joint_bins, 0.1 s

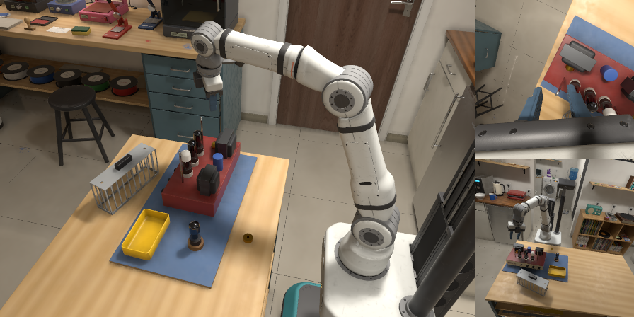R joints 16 18 71 -12 85 136, 581 -195 1107, 5 -23 -97, -48 85 -23, 38. Torso joints 339. Base. Camera 314 731 1698, 14 -75 -65, -98 -21 2

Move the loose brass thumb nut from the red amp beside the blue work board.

130 129 132 133 126 140 88 128 128 128 128
